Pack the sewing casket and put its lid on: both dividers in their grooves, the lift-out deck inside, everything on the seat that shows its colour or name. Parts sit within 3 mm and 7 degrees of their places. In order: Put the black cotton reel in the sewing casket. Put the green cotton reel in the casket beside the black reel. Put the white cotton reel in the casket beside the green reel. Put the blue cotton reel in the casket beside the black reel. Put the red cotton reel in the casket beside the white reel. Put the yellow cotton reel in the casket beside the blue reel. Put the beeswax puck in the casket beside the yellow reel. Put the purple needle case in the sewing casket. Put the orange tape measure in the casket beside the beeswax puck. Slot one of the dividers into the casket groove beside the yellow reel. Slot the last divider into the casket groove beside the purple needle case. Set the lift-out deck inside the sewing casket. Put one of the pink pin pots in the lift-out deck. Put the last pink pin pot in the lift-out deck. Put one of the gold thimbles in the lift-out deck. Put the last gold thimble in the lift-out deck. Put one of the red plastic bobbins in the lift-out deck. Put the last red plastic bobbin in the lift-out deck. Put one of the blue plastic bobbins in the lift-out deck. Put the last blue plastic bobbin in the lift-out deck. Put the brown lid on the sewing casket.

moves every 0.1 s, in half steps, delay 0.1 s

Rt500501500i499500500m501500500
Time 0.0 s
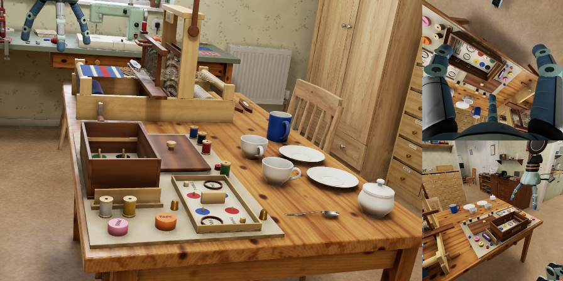C518 R413544542500600500465500594142t500418647i571541647m429541647e367446478

R501500510t500512500i490494500m510494500
R504500523
R504500523t500510499i491495499m509495499
R502500512t500507499i491495499m509495499
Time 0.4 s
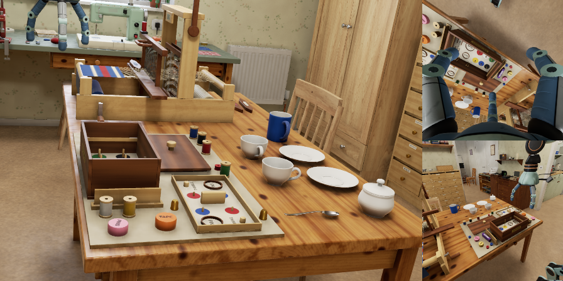C518 R414544546500600500465500594123t500430647i560535647m440535647e369446480

Rt500506500i490495500m510495500
Rt500505500i490494500m510494500
Rt500506500i489494500m511494500
Rt500507500i490494500m510494500
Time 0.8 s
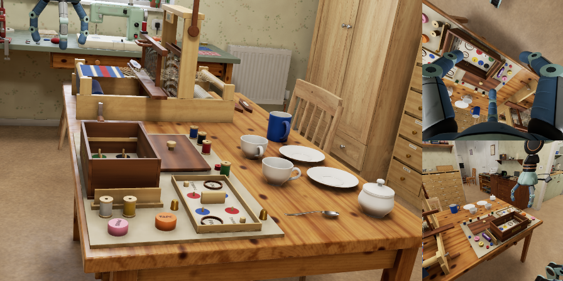C518 R414544546500600500465500594100t500438646i549528647m451528647e369446480

Rt500508500i490494500m510494500 B503504501
Rt500508500i490494500m510494500 B508510504
Rt500509500i490494500m510494500 B513516506
Rt500509500i490494500m510494500 B517522508
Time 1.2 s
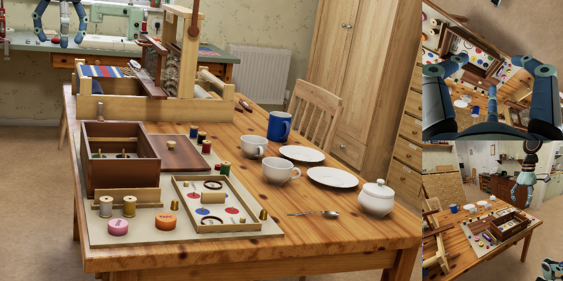C518 R415544551500600500464500593075t500448646i537521647m463521647e371446485

Rt500511500i490494500m510494500 B520527510
Rt500512500i490494500m510494500 B523531512
Rt500512500i496497500m504497500 B526534513
Rt500512500i496497500m504497500 B527535513
